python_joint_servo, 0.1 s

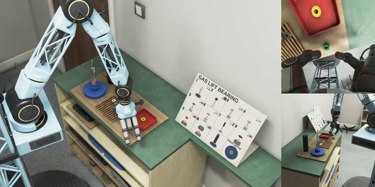R joints -4 31 -14 134 25 17 64, 508 -71 866, 0 0 -100, -12 -99 0, 39, tips 0 -32 158, 30 124 157, 0 30 160, -30 124 157. Torso joints 528. Camera 26 -1191 2269, 33 64 -69, 89 -45 0
arm.servo_j([-0.063, 0.546, -0.246, 2.343, 0.441, 0.293, 1.122])
arm.gripper.move(0.039)
arm.move_thumb(0.000, -0.032, 0.158)
arm.move_index(0.030, 0.124, 0.157)
arm.move_middle(0.000, 0.030, 0.160)
arm.move_ring(-0.030, 0.124, 0.157)
torso.move(0.528)

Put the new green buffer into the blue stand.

arm.servo_j([-0.049, 0.568, -0.226, 2.341, 0.453, 0.272, 1.113])
arm.gripper.move(0.035)
arm.move_thumb(0.000, -0.028, 0.158)
arm.move_middle(0.000, 0.027, 0.160)
